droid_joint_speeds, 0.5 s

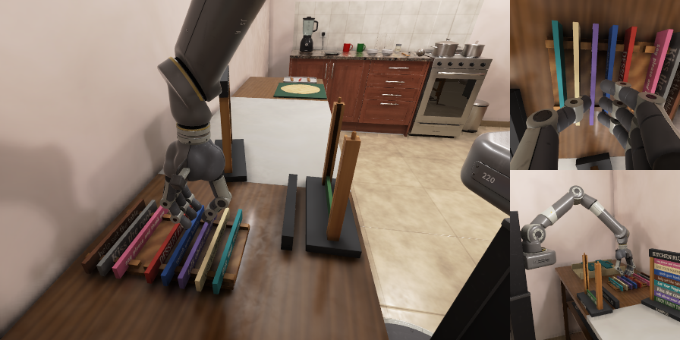R joints -5 51 -38 100 32 49 -51, 591 -231 99, 6 -2 -100, 95 -32 6, 11, tips 0 -18 175, 30 17 178, 0 16 178, -30 16 178. Torso joints 848. Base. Camera 538 224 463, -13 -85 -51, -99 15 0

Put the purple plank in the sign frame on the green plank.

[0.02, 0.07, 0.03, -0.02, 0.08, -0.05, -0.03, 0.93, 0.000, 0.000, 0.000, 0.000, 0.000, 0.000, 0.000, 0.000, 0.000, 0.000, 0.000, 0.000, 0.001, 0.000, 0.000, 0.000]
